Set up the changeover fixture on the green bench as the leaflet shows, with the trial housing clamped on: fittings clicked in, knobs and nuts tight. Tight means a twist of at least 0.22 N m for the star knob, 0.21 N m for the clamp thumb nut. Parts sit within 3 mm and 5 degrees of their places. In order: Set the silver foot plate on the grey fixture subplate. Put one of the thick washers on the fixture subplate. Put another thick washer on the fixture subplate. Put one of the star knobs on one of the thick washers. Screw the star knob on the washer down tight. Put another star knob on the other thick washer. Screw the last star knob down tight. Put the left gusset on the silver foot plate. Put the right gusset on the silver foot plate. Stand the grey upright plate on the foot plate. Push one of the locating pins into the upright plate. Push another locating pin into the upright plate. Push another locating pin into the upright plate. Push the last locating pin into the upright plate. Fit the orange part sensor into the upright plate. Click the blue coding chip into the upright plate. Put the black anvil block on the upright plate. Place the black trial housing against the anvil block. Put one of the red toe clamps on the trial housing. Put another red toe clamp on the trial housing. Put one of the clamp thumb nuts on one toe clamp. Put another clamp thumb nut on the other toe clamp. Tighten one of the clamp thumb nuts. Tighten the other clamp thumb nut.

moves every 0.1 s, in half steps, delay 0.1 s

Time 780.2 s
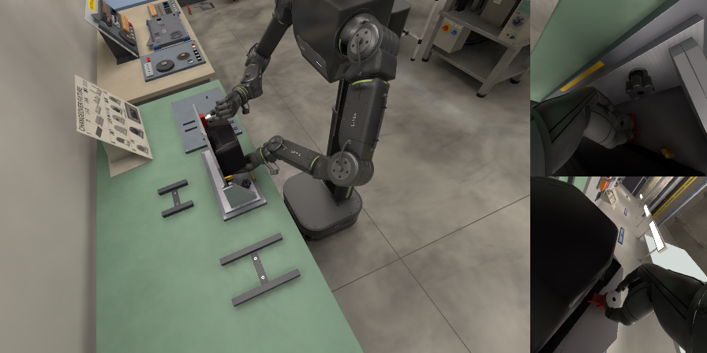C555 R443629401407501462535464413014t512519604i514555605m505536556r492534551l482533546e478649511 L450684385408491463522408467013t515480604i512444605m505463556r492466550l482467545e545637347

R502508504431502473500e624550450 L503498500427492468500t498481494i503518494m500500498r500500498
R503508502449500479500 L502498501446494476500t498482495i503517495m500500498r500499498l500499499
R503502502468500487500t503518495i502486496m500501499r500500498 L500498503466496486500t499484496i503516496
R503500502t503508498i501492498r500500499 L502498504t500492498i501508498
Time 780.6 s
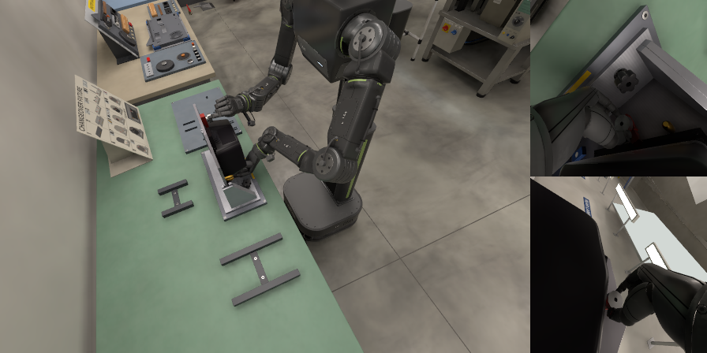C555 R444630402407501462527431433013t510521604i512557605m505536554r492534549l482533544e501661504 L451684385408493463506400505013t513479604i512443605m505463554r492466548l482466544e534637352

Rt502499500i500499500m500500501r500500501 Lt501500500i499500500m500500501r500501501l500501500
R504500501515500506500t501498500i500499500m500499501r500500501e507502500 L503498502514502508500t501501500i500499500
R503498502537500517500t501498500i500500499e485494514 L503498502537504517500t500501500i500499500
R503496502556500525500t501497500i500501499e425472537 L503498502559504524500t500502500i500499500
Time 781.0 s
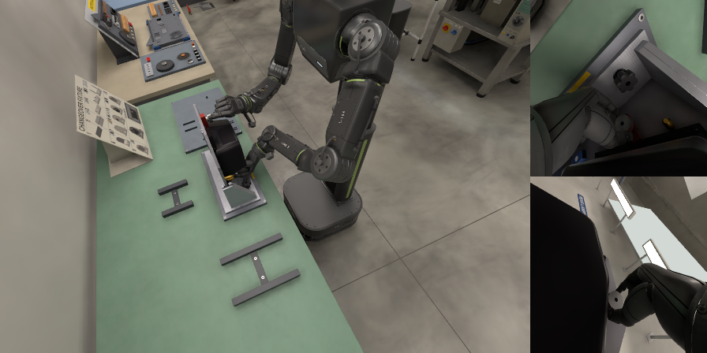C555 R444630402407501462527431433016t511519604i512559605m505536555r492533549l482533544e501661504 L451684385408492463506400505016t513481605i512441605m505463555r492467549l482467544e533638352

R504494501573500532500t501496500i501502499 L503498502577506530500t501503500i500498500
R502498501594500537500i500502500 L500498503594508537500i500498499
R500504503610500542500t500498500 L500498503606510544500t500502500
R501508506618500545500t500499500 L502496501611512547500i500499500m500500503r500500502l500500502e592524502
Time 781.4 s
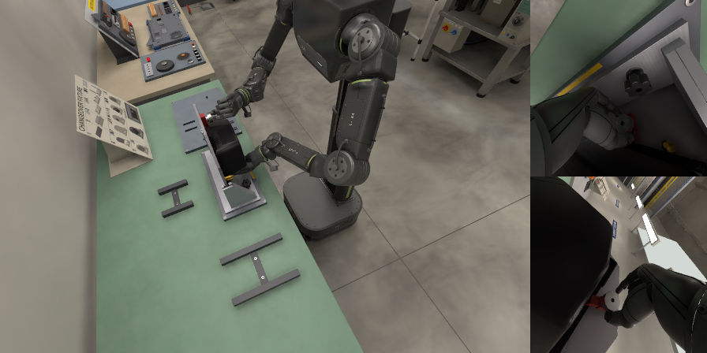C555 R444628401407499463536470412021t512515604i512560604m505536555r492533549l482533544e484653510 L450684386408492461524411462020t514484605i512439605m505463555r492467549l482467544e542637348

R501508506607498539500t500500501m500500502r500500502l500500501 L506500499600512542500t499500500m500500505r500499504l500500503
R501504506574498528500i500501501m500500505l500500503 L508504499566510525500i500499501m500500505l500499504
R500500503t501502500m500500505r500501504l500500503 Lm500500504r500500502l500500504
R499498502m500500505 Lm500500502r500500502
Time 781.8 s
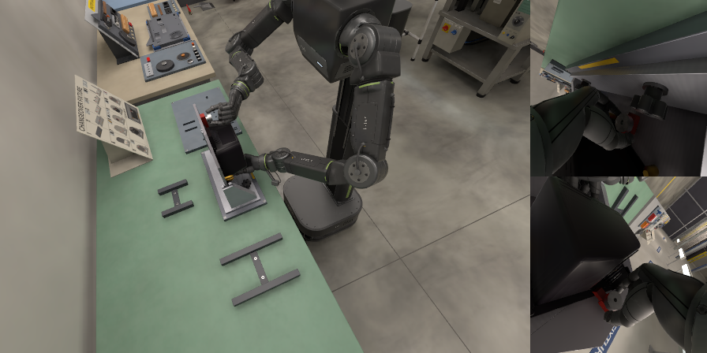C555 R444630402407499462536527411022t512515605i512561605m505536558r492533551l482533546e460633510 L450684385408493462536448423021t513484605i512438605m505464560r492466553l482466547e556642349

Rm500500502r500501503l500500501 L500500503m500500502
R499498502501500498500m500500502r500500502l500500501 L499498502502500501500r500500502
Rt500503500i500495500m500501502r500499502l500500503 Lt499496500i500505500l501500501
Rt500504500 Lt499495500i500506500
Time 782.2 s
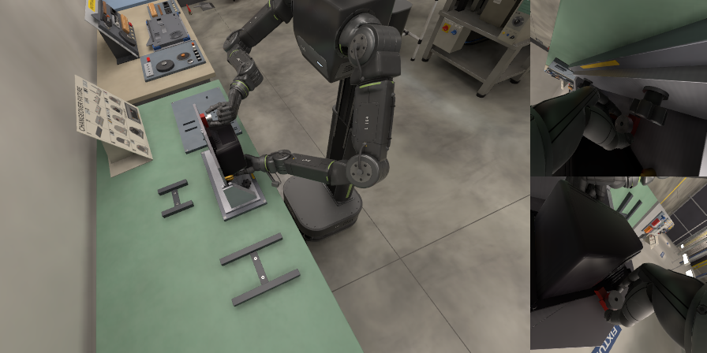C555 R443630402407500462536531412020t512516604i512562605m505536561r492534555l482533548e458631509 L450684385408493462536450421021t513484605i512437606m505464562r492466555l482467549e557642350

R503498502t500504500 Lt499495500
Rt500501500 Lt500495499i500505499
Rt501509498i502489497m500500499r499501499l500500499 Lt501487497i502513496m500500498r499500498l500500498
Rt501517495i503481494m500500497r500500497l501500498 Lt502480494i503521493m500500497
R502498501489500495500t502521494i504478492 L500498503490500497500t502478493i503521492r500500497l500500498
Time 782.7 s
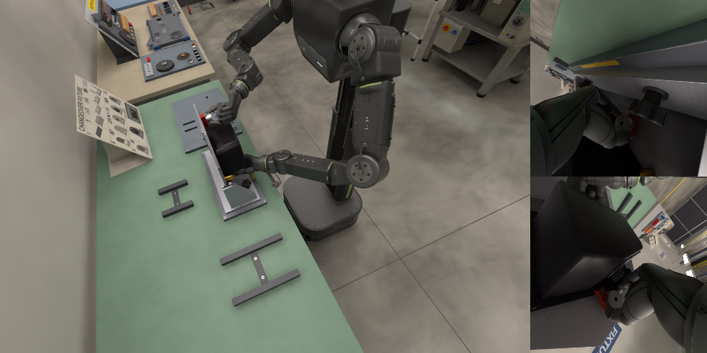C555 R444630402407500462536531412014t513520604i513558605m505537562r492534555l482533550e458630509 L450684385408493462536450421014t512480604i513443605m505464561r492466554l482467549e557642350

R503498502458500483500m500500497l501500498 L500496503459496485500t503477493i504522493m500500497l500500498
R503498502423500470500t502521493i503478492m500500497r500500498l500500498e577584526 L500498503425492471500r500500498
R503498502399500460500r500500498 L502500501400492458500t501478493m500500497r500500498l501500498
R503498502388500457500m500500497r500500498l500500498 L503502500387492452500t500480493i501521492r500500498
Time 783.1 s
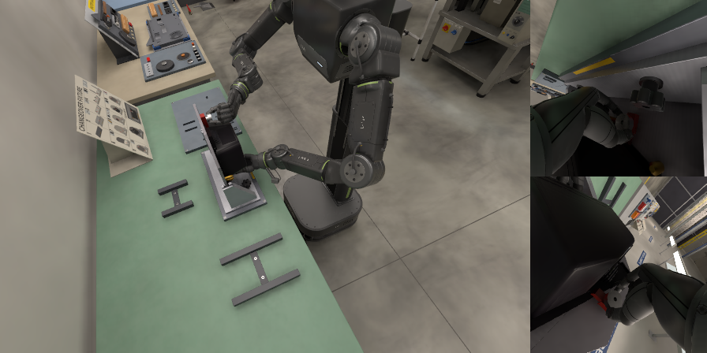C555 R443629401407501463537502407013t512520604i515556605m505537558r492533552l482533547e463636511 L450683385408491462533430437013t514479605i516443606m505464558r492467552l482467547e553640348

R505500503397500461500t503522493r500500498 L503502500396492453500t500482494i500519493m500500497r500500498l500500498
R504504505411500466500t502522493i500481493m500500497r500500498l501501498e704604441 L504500501409492460500t500484495i499516495r500500498
R504508505426502470500e631556451 L504498501421492466500t500485496i501513496m500500498l500500498
R505508503446500479500i501482494m500500498r499501498l500501498e557520472 L504498501441494476500t500486497i501512497m500499498r500499498l500499498
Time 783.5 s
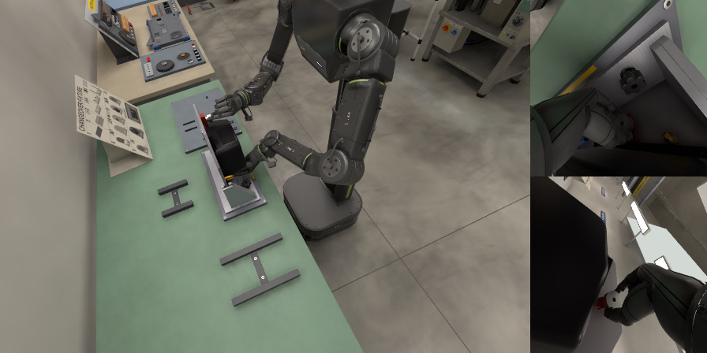C555 R443629402407500462531443424014t514519604i513554605m505537555r492533550l483533545e492657508 L450684385407492463513401489014t514480604i512444605m505464554r492467549l482467545e539637349

R503504502466500488500t502520494i503483494m500501498e510504490 L502498501464496485500t500488497i502511497
Rt503516496i502486495 Lt500490498i502511498m500499499
Rt504511498i502489497r500501499l500501499 Lt500491498i502509498r499499499l500499499
Rt503507499i501491498 Lt499490498
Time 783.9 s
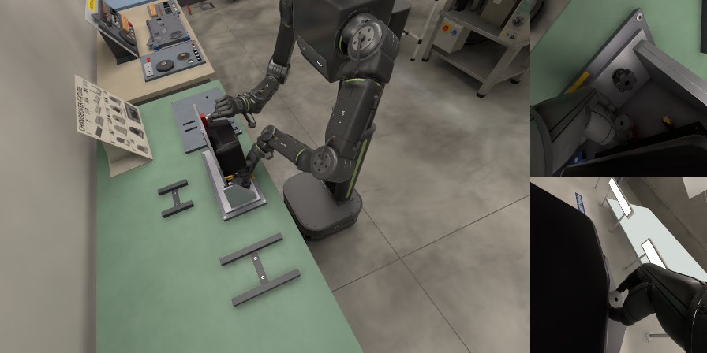C555 R443630402407500462526428436014t512521604i512557605m505538553r491534548l482534544e500660504 L450684385407493463504400509015t514480605i513443605m505463553r492466548l482466543e533637352

Rt503508499r500501499 Lt499491498i501508498r500499500
Rt503510498i502488497r500501499 Lt499492498r500499500
Rt503514497i502485496 Lm500500501l500500501
R503498502t502509498i501490498 L503498502t499495499i501505499
Rt500502500i500498500 Lt500499500i500501500m500500499l501500500
R503500502508500503500t500499500i500501500r500499500 L505498503507500505500t500501500i500499500m500500499r500501500l500500499
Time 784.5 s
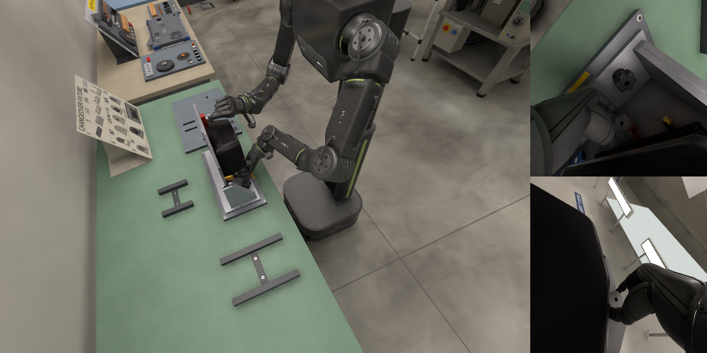C555 R444630402407500462526428436015t512521604i512558606m505538552r492535547l482535543e500660504 L450684385408493463504400509015t514480605i513442605m505462553r492464547l481465543e533638353

R503500502529500511500t500498500i500501500e504500505 L503498502528502512500t500501500i500499500
R503496502549500520500t500498500i500502500e464486523 L503498502551504521500t500502500i500498500
R504492501566500527500t500497500i500502500 L503498502568506529500t500503500i500498500
R504494501585498536500t500497500i500503500 L502500501588508535500t500503500i500497500
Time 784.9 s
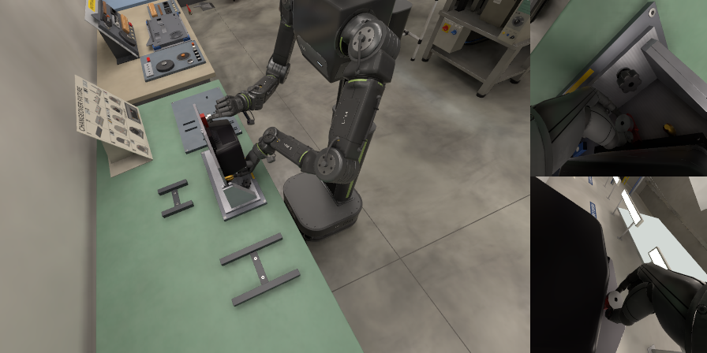C555 R444630402407500463530442425018t512518604i512560606m505538552r492535547l482535543e499660505 L451684385408493462511401492018t513482605i512440606m505462552r492465547l481465542e536637351

R502502501603500541500 L502500501602510543500m500500502r500500501l500500501
R499508504616500543500 L502498501610510546500m500500505r500500503l501501503e587516491
R499508504616500543500 L504498501608512545500t499500500m500501507r500499504l501502505
R501506506590500532500m500499503r500500502l500499501 L507500500581510531500m500501506r500501505l501501503
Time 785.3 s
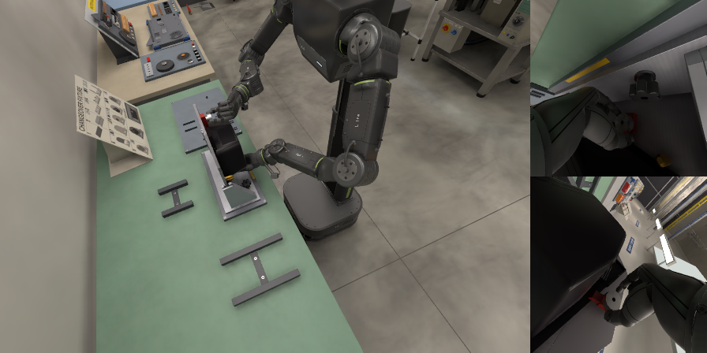C555 R444629401407499463537498407022t512515604i512563606m505538552r492535547l482535543e471644512 L450683385408491461533427440022t513484605i512437606m505463556r492465549l482466544e548638347

R499502504m500499506r500499505l500498505 L507506500546508515500m500500505r500500503
Rt501501500i501499500m500499507r500499504l500499504 L504504501m500500503r500500503l500500501
Rm500500505 Lr500500502
Rm500500504r500501503l500500501 Lr500501502l500500501
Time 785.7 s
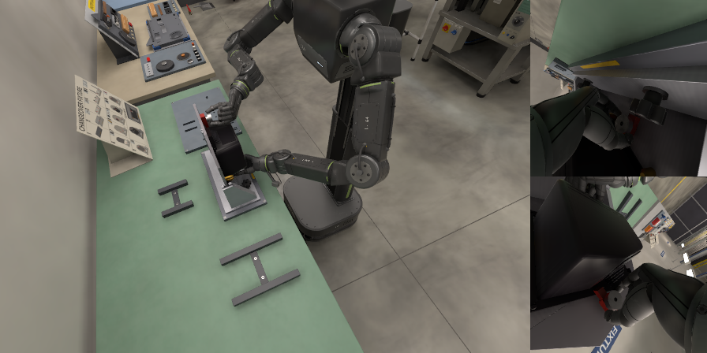C555 R444630402407500463535530412021t512516604i512563606m505536559r492533551l482534547e459631509 L451684385408493462536450421021t513484605i512437606m505463562r492466553l482467547e557642350

R502498501t500502500i500497500m500500503r500500504l501499503 Lt500498500i500503500r500501502l500501503
Rt500505500i500494500 Lt500494500i500506500
hold
Rt500501500i500497499l500500501 Lt500497499i500504499
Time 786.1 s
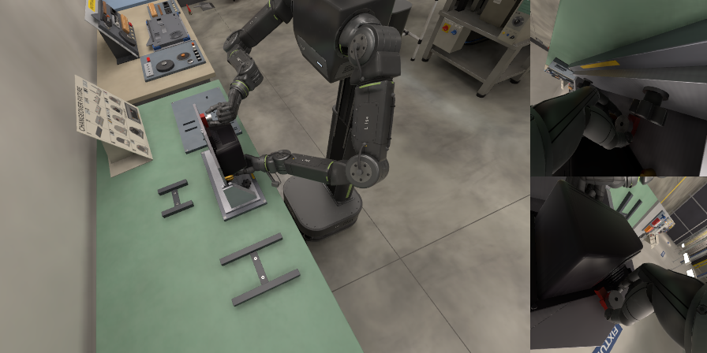C555 R443630402407500463536530412016t513519605i513559606m505536562r492533555l482533549e459631509 L450684385408493462536450421017t513482605i512441606m505464562r492467556l482468550e557642350

Rt500507498i501490497m500500499r500500499l500500499 Lt501491498i501508498m500500499r500500499l501499499
Rt501516496i502483495m500500497r500500498l500500498 Lt501483495i502516495m500500497r500500497l501500498
R500498503497498500500t502522493i503478492r500500497 L502498501497500500500t502478493i503521493l501500498
R503498502471500489500m500500497l501500498 L500496503473498490500m500500497l501500498
R503498502437500475500t502522493i504478492m500500497r500500498l501501498 L500496503439494476500t503478493i504521493m500500497r500500498l501500498
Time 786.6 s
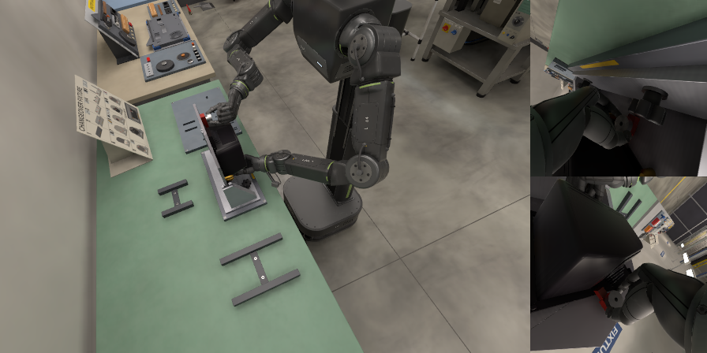C555 R443630401407500462536529411013t513521604i512557605m506536560r492533553l482533548e459631509 L450684385408492462536449422013t512479604i512443605m506464559r492467553l483467548e557642350

R503496502406500463500r500500498 L502498504408492464500r500500498l500500498
R503496502390498458500m500500497r500500498l500500498e660634503 L503502502390492454500t499479493m500500497r500500498l500500498
R505498503396498460500t501521493i502480493r500500498l500500498 L504502501393492454500i502522492r500500498l500500498
R505502503411500466500t500520494i501482494m500500497r500500498 L504500501407492458500
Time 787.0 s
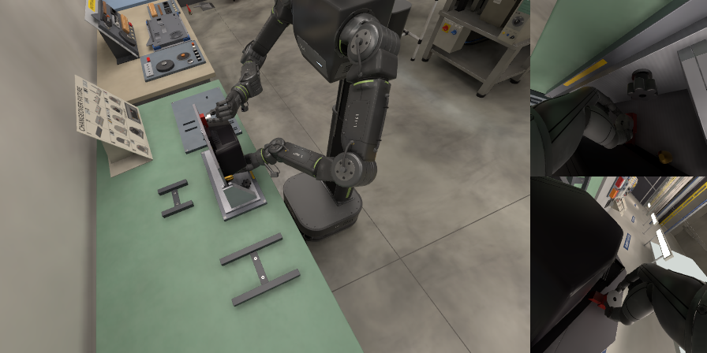C555 R443629401407501462536473411014t514520604i515555605m506537556r492533551l483533546e473646512 L450684385408491462526413458013t515479604i514443605m506463556r492467551l482467546e547638347

R504506505426502472500t500519495i501485495r500501498l500501498e678578435 L504500501421494466500i502520493m500500498r500500498l500499498
R502508504437502475500t500517496i501489497m500501498e600538456 L503498502432494471500t499483495i503516495m500499498
R503506502456500483500t500514497i501490498e532510479 L503498502452494481500t499485496i503515496r500499498
R503500502473500490500t502510498i501492498 L502498504474496489500t499489497i502511497r500499499
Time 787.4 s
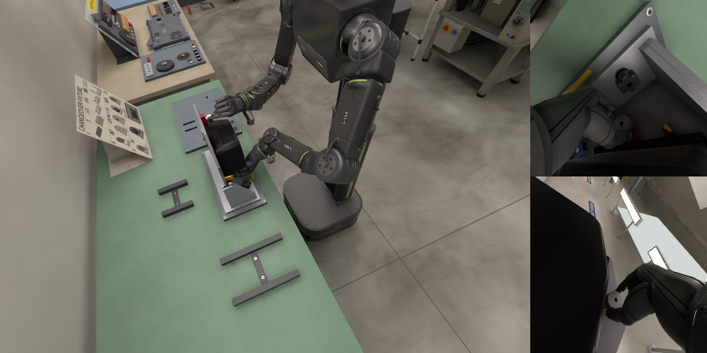C555 R443630402407501463528434430014t511520604i513557605m506537553r492534548l482534544e501661504 L450684385407492463508400502014t513479604i512443605m506463553r492467549l482466544e536637351

R502498504488500496500t503503500i501496499 Lt500496499i500505499r500500501
R505498503500500500500t502498500i500499499m500499501 L503498502500500500500t501500500i499500500m500501501
R503500502521500508500t501498500i500499499e506502502 L505498503520500509500t500501500i500499500
R503496502542500517500t501497500i500500499e469490520 L503498502543502518500t500501500i500499500
